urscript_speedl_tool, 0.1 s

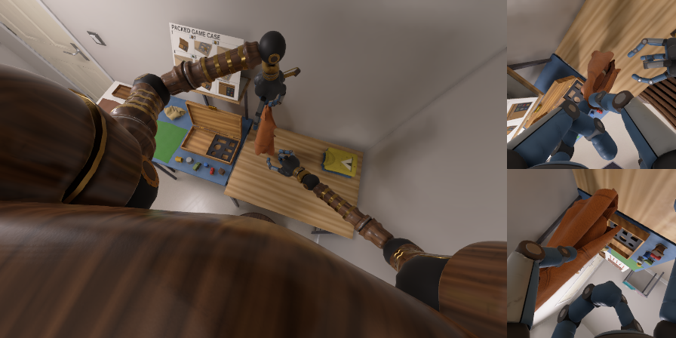R 131 926 446, -54 42 72, -80 0 -60, 70, tips 0 -44 179, 140 0 161, 0 45 179, 26 0 113. L 70 619 567, 5 98 17, 90 3 -44, 1, tips 0 7 177, -26 0 114, 2 -13 179, -140 0 160. Base. Head 18 69. Camera 1230, 0 93 36, 100 0 0

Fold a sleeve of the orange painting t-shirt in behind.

speedl(in_tool([0.000, 0.000, 0.000, 0.00, 0.00, 0.00]), a=5) # right
rq_move(163) # right
set_thumb([0.000, 0.000, 0.000]) # right
set_index([0.000, 0.000, 0.000]) # right
set_middle([0.000, 0.000, 0.000]) # right
set_ring([0.000, 0.000, 0.000]) # right
speedl(in_tool([0.000, 0.000, 0.000, 0.00, 0.00, 0.00]), a=5) # left
rq_move(255) # left
set_thumb([0.000, 0.000, 0.000]) # left
set_index([0.000, 0.000, 0.000]) # left
set_middle([0.000, 0.000, 0.000]) # left
set_ring([0.000, 0.000, 0.000]) # left
set_base([0.000, 0.000, 0.00])
set_head([0.00, 0.00])
